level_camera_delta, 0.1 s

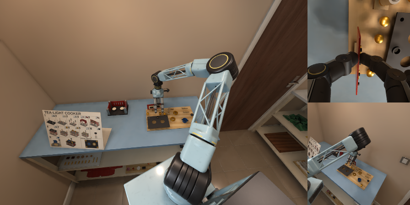R 37 773 773, 1 100 -6, 10 -6 -99, 0, tips 0 -12 175, 30 105 171, 0 9 177, -30 105 172. Base. Camera 1758, 0 70 71, 100 0 0

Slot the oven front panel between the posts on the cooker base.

R479461497t500511495i500492504m500482491r500495503 B500500500
